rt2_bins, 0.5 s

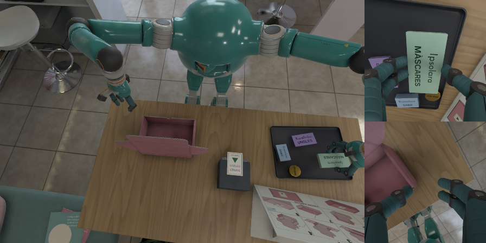R 440 -327 194, 15 -10 -98, -50 -86 1, 40, tips 0 -29 145, 12 28 147, -12 28 146. L 541 505 80, 0 -6 -100, 99 15 -1, 50, tips 0 33 146, 12 -34 146, -12 -34 147. Base. Camera 754 -22 891, -36 -10 -93, -12 99 -5

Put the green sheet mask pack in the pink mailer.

0 128 128 128 128 128 128 174 128 128 128 128 128 128 128 128 128 121 46 156 129 129 122 184 128 128 128 128 128 128 128 128 128 128 128 128
